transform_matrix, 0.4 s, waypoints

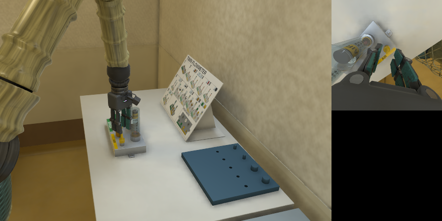R 641 -30 127, 0 0 -100, -100 6 0, 34. Base. Camera -102 -822 743, 71 54 -45, 62 -78 3
matrix: -0.059 -0.998 0.003 0.641 -0.998 0.059 -0.002 -0.030 0.002 -0.003 -1.000 0.127; gripper: 0.034
base: 0.000 0.000 0.000

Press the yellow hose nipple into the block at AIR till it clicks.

matrix: -0.058 -0.998 0.000 0.642 -0.998 0.058 -0.002 -0.030 0.002 -0.001 -1.000 0.220; gripper: 0.069
